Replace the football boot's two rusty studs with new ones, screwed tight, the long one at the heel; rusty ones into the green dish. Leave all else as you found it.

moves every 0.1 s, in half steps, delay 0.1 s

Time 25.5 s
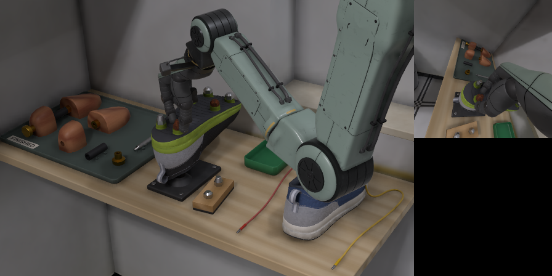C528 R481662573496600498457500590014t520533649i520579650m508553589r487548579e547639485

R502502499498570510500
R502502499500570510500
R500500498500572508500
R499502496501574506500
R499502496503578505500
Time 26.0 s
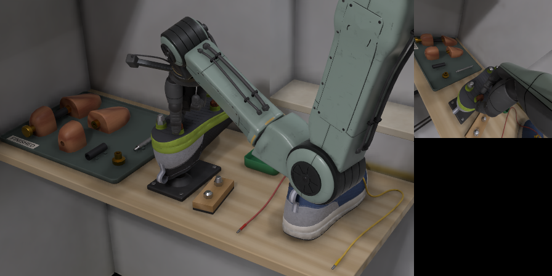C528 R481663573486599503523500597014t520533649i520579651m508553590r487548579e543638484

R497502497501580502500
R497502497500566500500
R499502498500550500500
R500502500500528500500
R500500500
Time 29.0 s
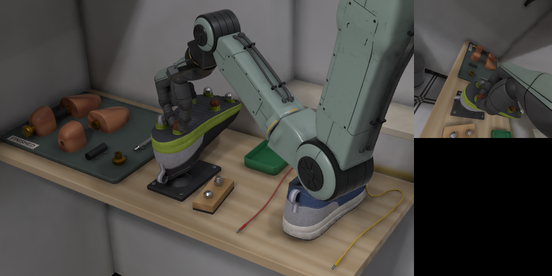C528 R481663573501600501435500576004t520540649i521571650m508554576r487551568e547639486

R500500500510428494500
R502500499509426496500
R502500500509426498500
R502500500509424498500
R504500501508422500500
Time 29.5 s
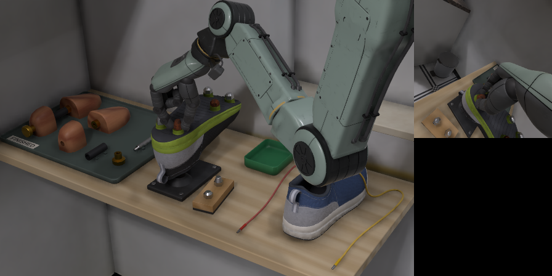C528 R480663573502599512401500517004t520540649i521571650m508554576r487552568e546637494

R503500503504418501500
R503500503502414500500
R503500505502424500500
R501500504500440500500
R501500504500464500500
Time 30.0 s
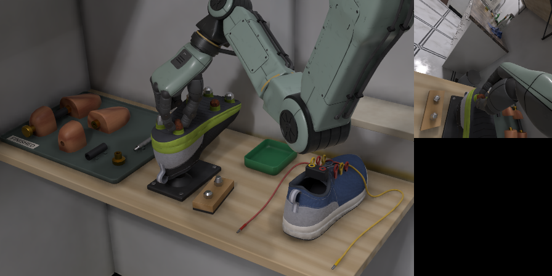C528 R481663572490598515416500445004t521540649i521571650m508554576r487552568e542630509

hold
hold
Rt500515495i503484495
R499500504500504500500t500507498i501493498
R499500504500520500500t500499500i500501500
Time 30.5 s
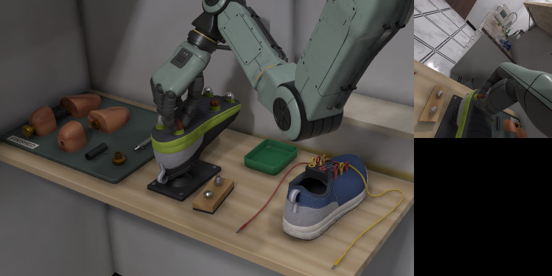C528 R481663572488598513426500433004t521540649i521571650m508554576r487552568e540628513

R498500501499540498500
R498498500499564498500t500499500
R498498500498580500500t500499500i500500499
R498498500496582499500t500498500i499501500
R498498500494580501500t500495500i499505500m500500502r500499502
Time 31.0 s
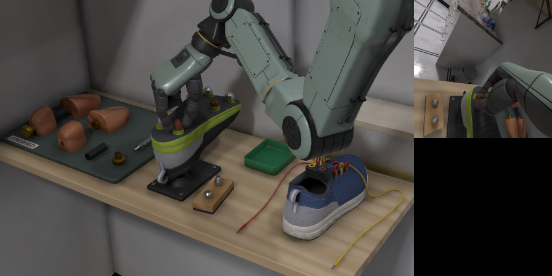C528 R481663573496599515404500472008t521538649i521574650m508554576r487552568e544633503

R498498501492578500500t499495500i499505500m500498505r500498506
R500500502491574502500m500498509r500499506
R500500502493572504500t499500500i500501500m500499505r500499507
R500500500493572504500r500499506
R500500500490572506500m500500503r500498505
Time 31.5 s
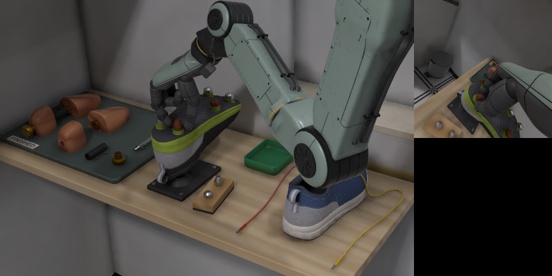C528 R481662573503600507410500543015t520532649i520580650m508552583r487550574e547638491

R501502502492570508500m500500503r500499503
R501502502494568509500
R502500500494568509500m499500503
R502500499496568509500
R502500499498568510500m500500503
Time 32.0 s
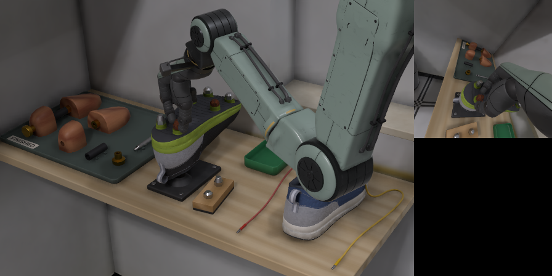C528 R481662573497600498456500590013t520534649i520579650m508552586r487548579e547639485

R502500499498570510500
R500502498500570508500
R500502498500572508500
R499502496501574506500
R499502496503578505500
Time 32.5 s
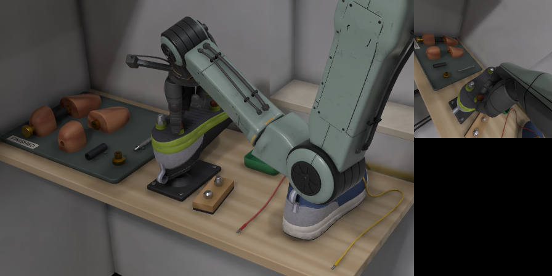C528 R481663573487599503521500598013t520534649i521579650m508552589r487548579e543638484

R499502498503580503500
R497502497501568502500
R497502497500552500500
R498500500498530500500
R500498500498512500500
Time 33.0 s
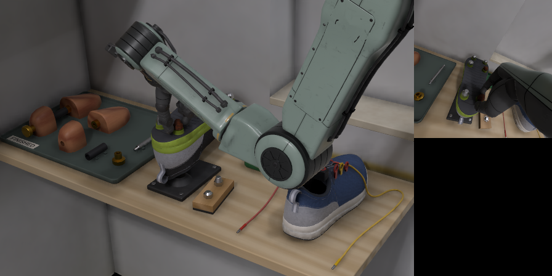C528 R481663573489598514577500564013t520534649i521579650m508552589r487548579e530634490

hold
hold
R500502500t500501500i500498500
R500502500500498500500t500505500i501495500
R500500500500496500500i501494500
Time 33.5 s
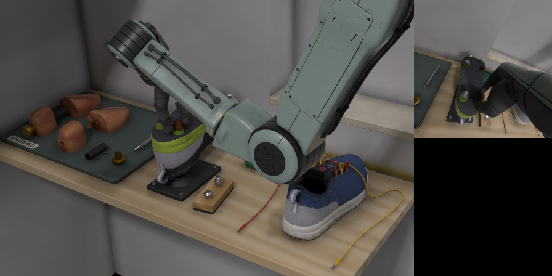C528 R481663573489598514580500560013t520534649i521579650m508552589r487548579e529633491

R500500500t500505500i501494500
R500500500500498500500t500505500i500494500
R500500500500496500500t500501500i500498500
R502500500498478500500t500507498i501492497m500500499r500500499
R501500502498458500500t501514495i503485494m500500496r500500496
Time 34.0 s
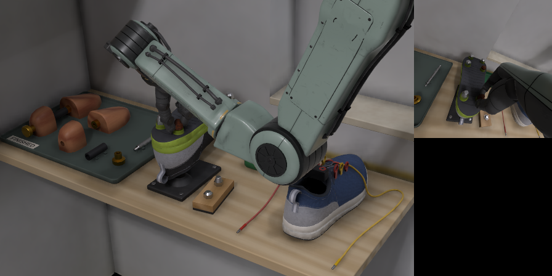C528 R481663573489598514578500563005t520539649i521573651m508552589r487548579e530634491

R501500502499442498500t501519494i503481493
R501500502499428498500m500500496r500500496
R501498502499426496500t502519494m500500496r500500497
R500498502499428494500m500500496r500500497
R500500502499430494500i503482494m500500496r500501497
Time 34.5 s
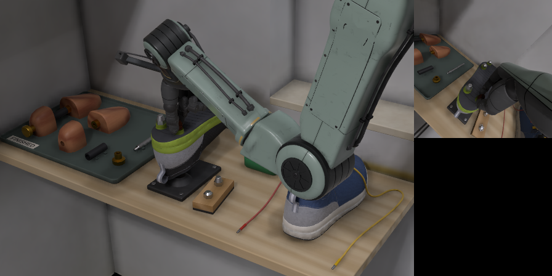C528 R481663573487599504533500595003t520540649i521571650m508552584r487548574e541638485

R500500502500430492500
R500500502500430490500m500500496r500501497
R500500502502430490500
R500500502504432491500m500500497r500501497
R500500500504432491500m500501498
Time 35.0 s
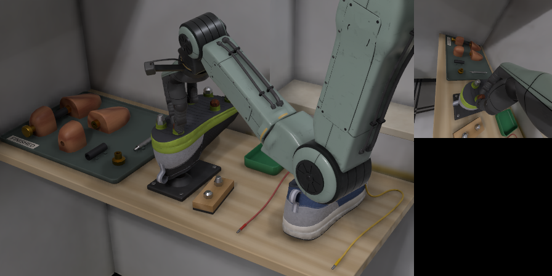C528 R480663573496600498467500594003t520540649i521571650m508553578r487550570e546639484

R500500500506432491500
R500500500508430492500m500501499r500501499
R500500500508430494500
R502500500508428494500
R502500500509426496500
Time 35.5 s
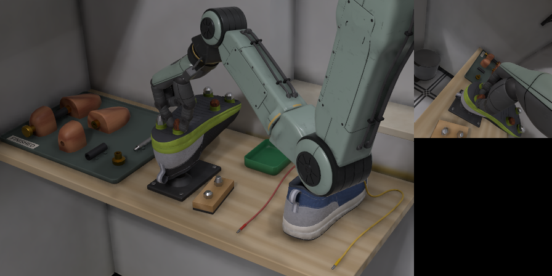C528 R480663573503600505416500555004t520539649i521571650m509554576r487551568e547638489

R502500500509424498500
R504502501509424498500
R503502503506422499500
R503500503504418501500
R503502503502416500500
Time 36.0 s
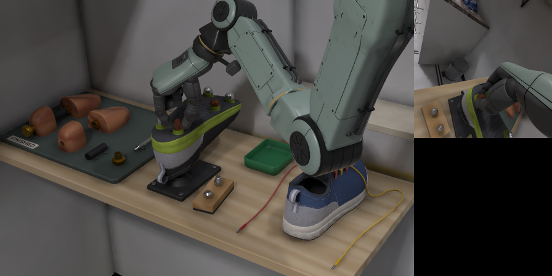C528 R481663572498599515401500486004t521540649i521571650m509554576r487551567e545635500

R503500505502426500500
R501500504500442500500
R501500504498468500500
R499500504499488498500
Rt499518494
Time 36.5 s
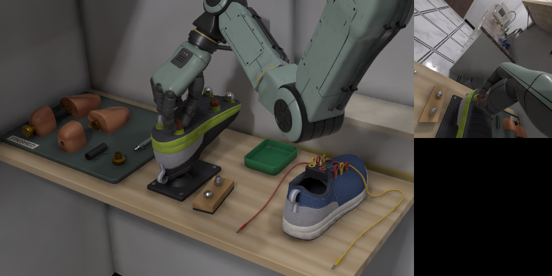C528 R481663572488598513425499434004t521540649i521571650m509554576r487551567e540628513

hold
Rt499515495i502485495
R499500504500502500500t500506498i501494498
R499500504500504500500t501500500i500501500
R499500504500520500500t500499500
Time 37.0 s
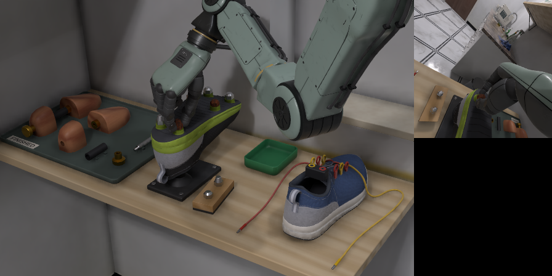C528 R481663572488599512426500433004t521540649i521572650m509554576r487551567e540628514

R498500501500538500500t500499500
R499500498499560498500t500499500i500500499
R499498498499578498500t500497500i500502500
R498498500496582499500t499495500i499505500m500500502r500499503
R498498501494580501500t499495500i499505500m500500505r500499506
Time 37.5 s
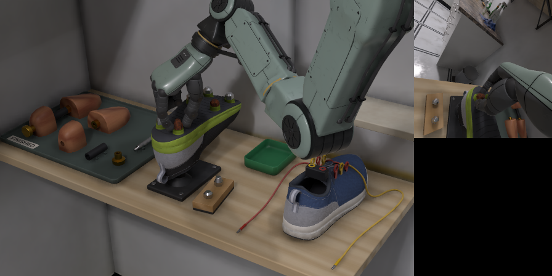C528 R481663573496599515404500471008t521537649i521575650m509554576r487551567e544633504

R498500501492578500500t499497500m500499505r500499506
R498500501491576502500t499500500i500501500m499499508r500499507
R500500502493576502500i500499500m499500505r500499506
R502500500493574504500m499502505r500499505
R502500500492570506500m500500503
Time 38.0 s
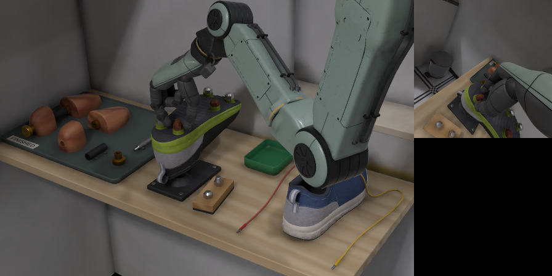C528 R481662573504600507410500544014t520533649i520580650m508553585r487549577e547638491

R501500502492570508500m500500503
R501502502492570508500
R500502500494568509500m500500502
R500500498496568509500
R502500499498568510500
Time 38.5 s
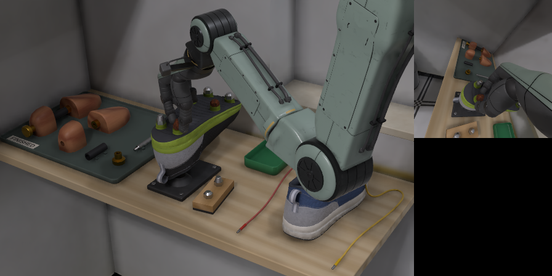C528 R481663573497600498456500590013t520534649i520579650m508553588r487549579e547639485

R502500499500568510500
R500502498500570510500
R500502498500572508500
R500502498501574506500
R499502498503578505500
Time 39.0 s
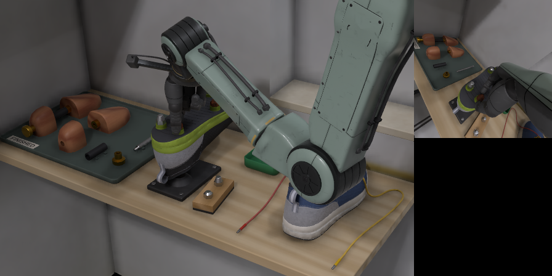C528 R481663573487599503521500598013t520534649i520579650m508553589r487549579e543638484

R497502495501580502500
R497502495501570502500
R498502500500552500500
R500502500498530500500
hold
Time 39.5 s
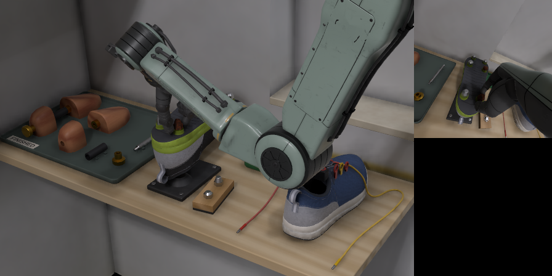C528 R481663573488598514577500564013t520534649i520579650m508553589r487549579e531634490

hold
hold
Rt500501500i500499500
Rt500505500i501495500
R500500500500498500500
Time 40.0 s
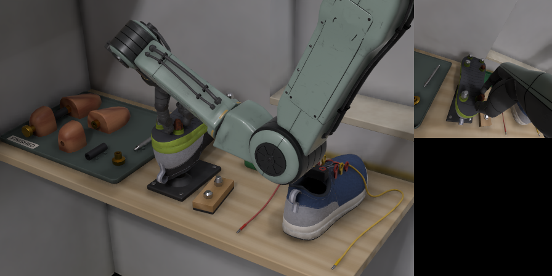C528 R481663573489598514580500561013t520534649i520579650m508553589r487549579e529633491

Rt500505500i501495500
R500500500500498500500t500505500i500495500
R500500500500494500500t500499500i500495500
R500500500500478500500t500503499i500496499
R501500502499460498500t501511496i502490496m500499498r500500498
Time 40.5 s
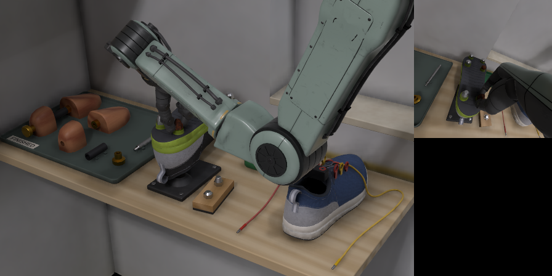C528 R481663573489598513578500563006t520538649i521573651m508553589r487549579e530634491

R501500502499442498500t501518494i503484493m500500496r500500496
R500500502499428498500t501520493i503482493
R500498502499424496500m500500496r500500497
R500498502499426496500t502518494i503483494m500500496r500500497
R500498502499430494500r500500497
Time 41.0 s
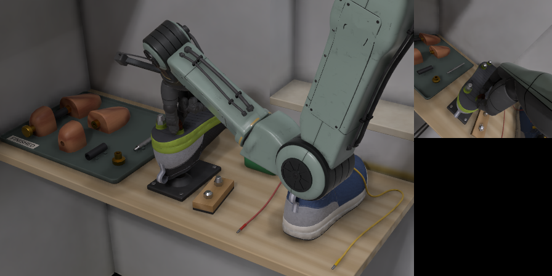C528 R481663573487599504533500595003t520540648i521571649m508553585r487549575e541638485

R500498502500430492500m500500496r500500497
R500498502500430490500m500500496r500501497
R500498502502432490500
R498500501504432491500m500500497r500501497
R498500501504432491500m500501497
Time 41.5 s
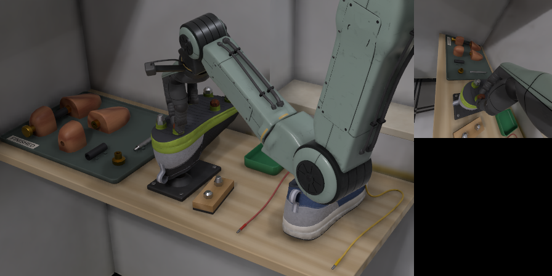C528 R481663573496600498467500594003t520540648i522571650m508553579r487550571e546639484

R498498500506432491500
R498500500508430494500r500502498
R500500500508428494500
R500500500508428494500
R500500500509426496500
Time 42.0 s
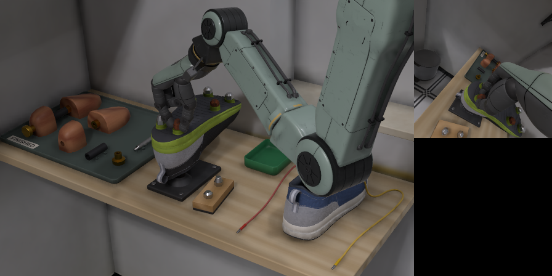C528 R481663573503600505416500554004t520540648i522571650m508554576r487552567e547638489

R502500500509426498500
R502500500509424498500
R502500500506422499500
R502500500504418501500
R503500503502414500500
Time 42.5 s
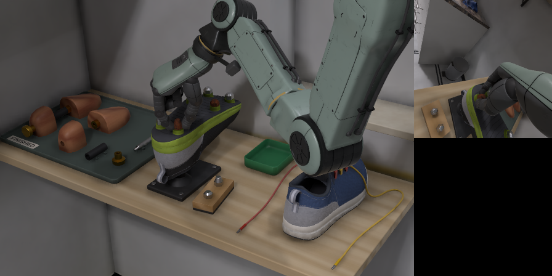C528 R481663572498599515401500486004t521540648i522571650m508554576r487552567e545635499

R503500505502426500500
R501500504500442500500
R500500502498466500500
R500500502
hold
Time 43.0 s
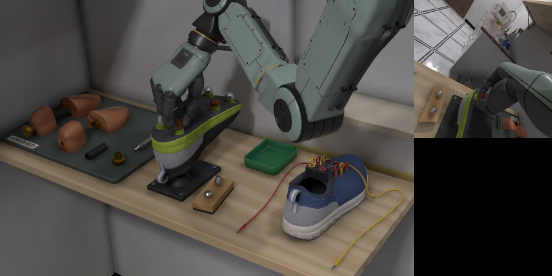C528 R481663572488598513426500433004t521540648i522571650m508554576r487552567e540628513

hold
Rt500510497i501490497
R500500502500504498500t500501500i500499500
R500500502500522498500t500499500i500501500
R498500501500542500500
R498498500498562500500t500499500i500500499
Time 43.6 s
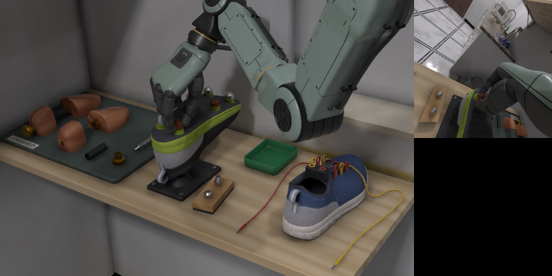C528 R481663573490599513421500438006t521539648i522573650m508554576r487552567e540629512

R498498500498578500500t500499500i500500499
R498498500496582499500t500497500i499503500
R498498500494580499500t500497500
R498498501492578500500t501497499i500502500
R498500501491576502500t500499500i500501500m500499503r500498504
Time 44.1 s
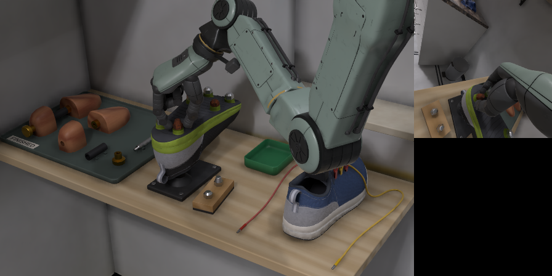C528 R481663573501599513400500502011t521536648i521576650m508554576r487552567e545636497

R500500502493574504500t499499500m500499507r500497507
R500500500493574504500i499501500m500500507r500497509
R500500500490572506500m500500505r500499507
R501500502492570508500i499501500m500501504r500500505
R502500500494568509500m500500503r500500503
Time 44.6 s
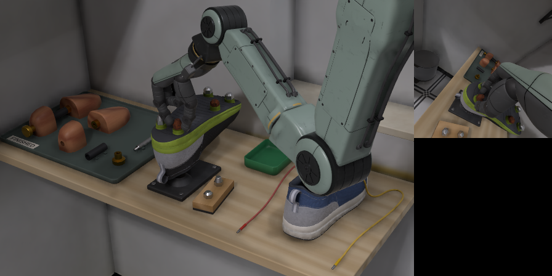C528 R481662573502600502426500567013t520534648i521578650m508553583r487549576e547638488

R502500500494568509500m500500503
R502500500496568509500m500500502
R502500499498568510500m500500502r500500501
R501500496500570510500m500500502
R500502498500570508500
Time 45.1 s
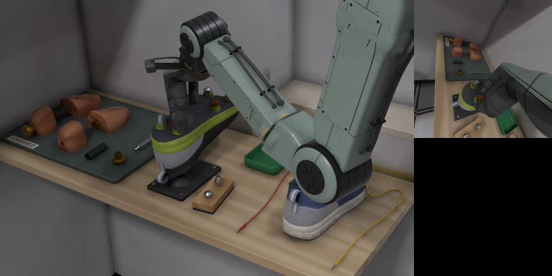C528 R481662573492600498482500598013t520534648i521579650m508553587r487549579e546639484

R500502498500572508500m500499502
R499502498501574506500
R499502496503578505500
R499502496501580502500
R497502497500568502500
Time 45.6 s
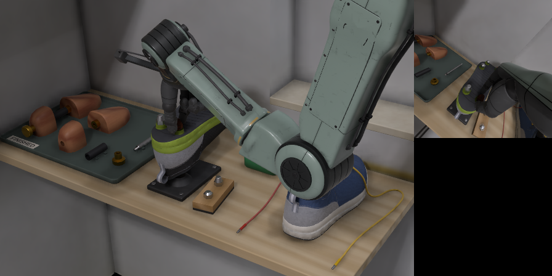C528 R481663573486599508550500586013t520534648i521579650m508552590r487549580e538637486

R496500499500550500500
R498500500500528498500
hold
hold
hold
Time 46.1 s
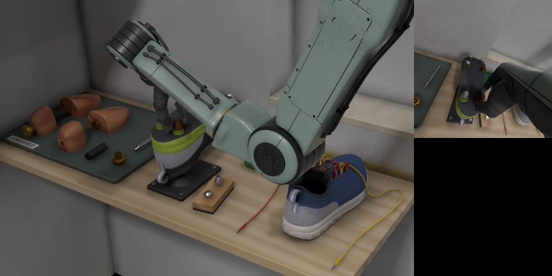C528 R481663573490598515580499560013t520534648i521579650m508552590r487549580e529633491

R500502500
R500502500498498501500t499504500i500496500
hold
R502500500500498500500
Rt500503500i500496500
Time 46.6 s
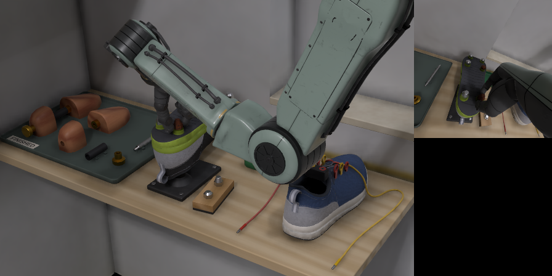C528 R481663573489599513579501561009t519537648i521576650m508552590r487549580e529633491

R500500500500496500500t500503500i500496500
R500498500500478500500t500498500i500496500
R502498500500458500500t500502499
R501500502499440498500t501509498i502490497m500500497r500500497
R500500502497426495500t502517495i503484494m500499496r500500496
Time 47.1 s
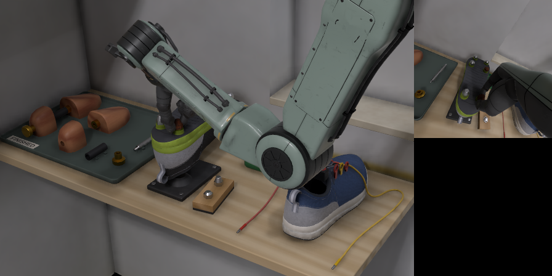C528 R481663573488599511568500574006t519537648i521573651m508552590r487549580e533635489

R500500502497424495500t502518494i503482493
R499500504499426496500t502518494m500500496r500500497
R500500502499428494500m500500496r500500497
R500498502500430492500m500500496r500500497
R498500501502432492500m500500496r500500497
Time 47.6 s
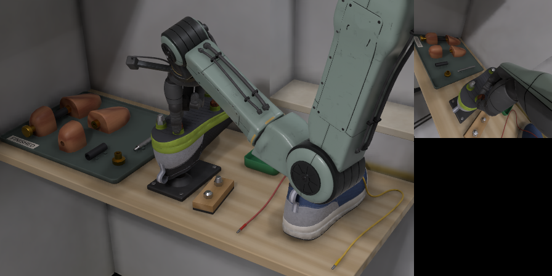C528 R481663573490599500504500600003t519540648i521571650m508552584r487549574e544639484

R498500500502432490500m500500496r500501497
R498498500504432491500
R498500500506432491500m500500497r500501497
R498500500506432491500
R500500500506430491500m500501498r500501498
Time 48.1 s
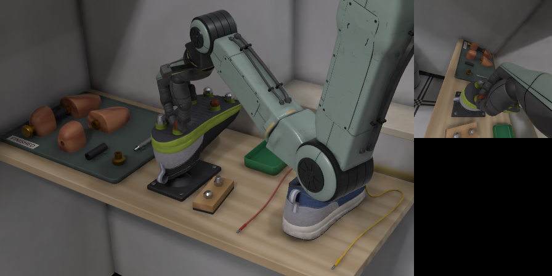C528 R481663573500600500443500582003t519539648i521571650m508552579r487550570e547639485

R500500500508430492500
R500500498510428494500m500502499r499502499
R500500498509426496500
R502500500507426498500
R502500500506424499500
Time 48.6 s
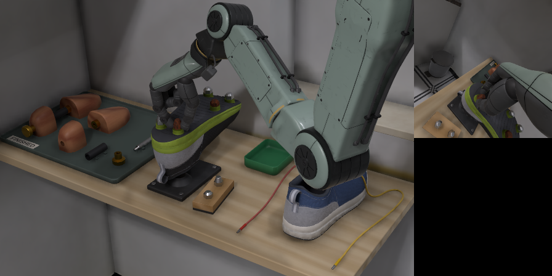C528 R480663573503599511404500528004t520539648i521571649m509554576r486552568e547637492

R502500500506420499500
R504500501504416499500
R503500503504416501500
R503500503500428500500
R501500502498446500500
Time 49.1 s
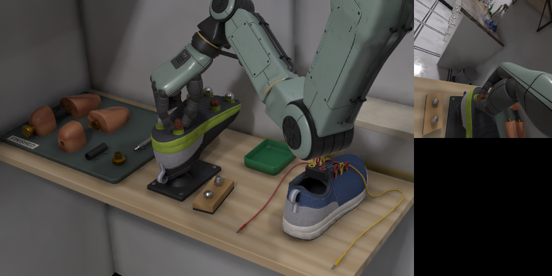C528 R481663572492598516411500454004t520539648i521571649m509554576r486552568e543631507

R501500502498470500500
hold
R500500502
R500500502500500498500
hold
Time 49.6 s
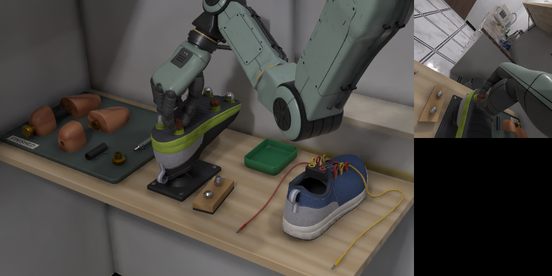C528 R481663572488598513426499433004t520540648i521571650m509554576r486552568e540628513

Rt500513496i502487496
Rt500505499i501495499
R500500502500506500500t500499500i500501500
R500500502500522500500
R498500500499540498500t500499500
R498500500499562498500t500499500i500500499
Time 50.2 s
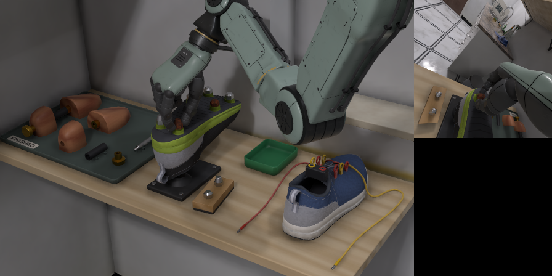C528 R481663573490598514419500442007t520538648i521574650m509554576r486552568e541629512

R498498500498578500500t500497500i500502500
R499498498496582499500i499503500
R498498500494580499500
R498500501492578500500m500500501r500500501
R500500502491578502500t500499500i500501500m500501504r500498505
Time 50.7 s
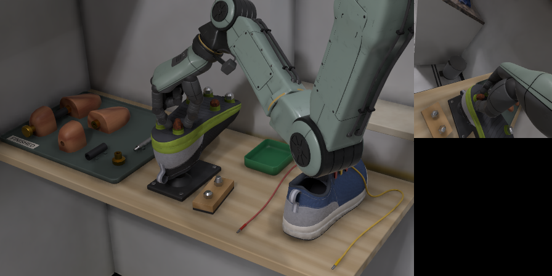C528 R481662573502599512400500510011t520535648i521577650m509554576r486552568e545636497

R500500502491576504500i500501500m500499508r500499506
R500500502490572506500i500501500m500499505r500499506
R502500500492570506500i500501500m499499507r501499506
R501500502494570507500t500499500m499498505r501498505
R502502500494570509500r501498504
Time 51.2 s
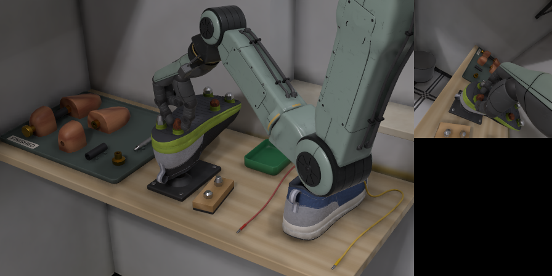C528 R481662573501600501430500572012t520535648i521578650m508553585r486550576e547638488

R502500500494568509500m500500503r500499502
R502500500496568509500
R500500498498568510500
R501502496498570510500t499500501
R500502498500570510500
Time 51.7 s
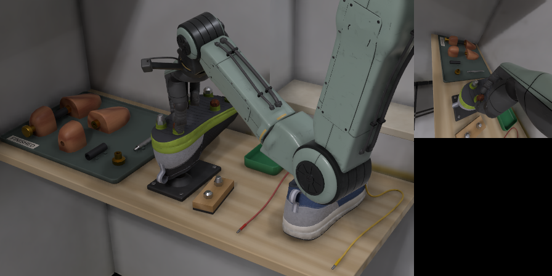C528 R481662573491600499489500599013t520534648i521579650m508552589r487548579e546639484

R500500498502572509500
R500500498502574507500
R499502498501578504500
R497504495501580502500
R497502497502568500500
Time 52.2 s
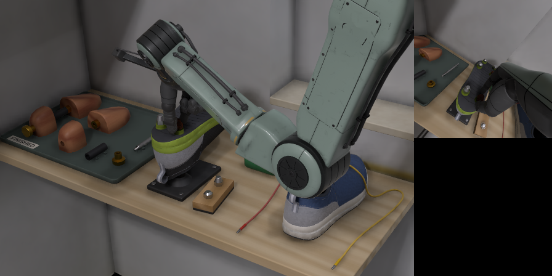C528 R481663573486599509557500582013t519534649i521579650m508552589r487548579e538637486

R499502498500550500500
R500500498498528500500
R500500500
hold
hold
